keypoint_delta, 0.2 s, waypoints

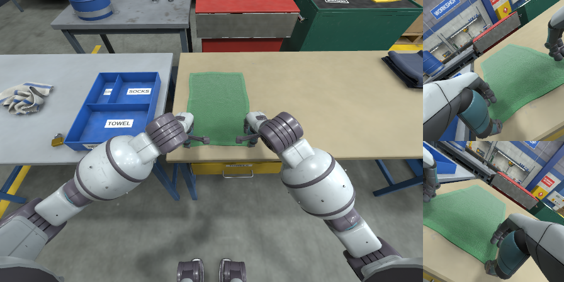R 153 574 378, 0 100 6, 0 -6 100, 43, tips 22 26 153, 30 90 155, 6 90 154. L -92 573 374, 0 100 6, 0 6 -100, 44, tips 22 -26 153, 30 -90 155, 6 -90 154. Base. Head 0 58. Camera 1439, 0 85 53, 100 0 0

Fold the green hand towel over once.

R500501500499500495499499504t500500500i500500500m500500500 L499500500501500494501500503t500500500i500500500m500500500 B500500500 E501500
